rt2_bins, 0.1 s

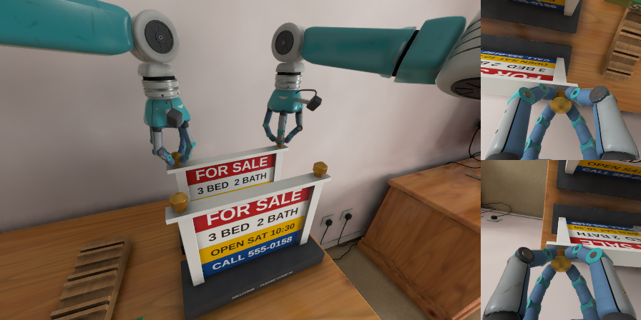R 576 -215 267, 0 0 -100, 48 88 0, 21, tips 0 -16 123, 17 0 123, 0 18 123, -18 0 122. L 526 54 264, 0 0 -100, -89 46 0, 21, tips 0 17 122, 17 0 123, 0 -17 122, -17 0 122. Base. Head -12 29. Camera 165 -18 441, 86 -18 -48, -20 -98 0

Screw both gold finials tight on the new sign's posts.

0 128 129 128 128 128 89 244 128 128 128 128 128 128 128 128 128 128 128 128 128 128 128 128 128 85 242 128 128 128 128 128 128 128 128 128 128 128 128 128 128 128 128 128
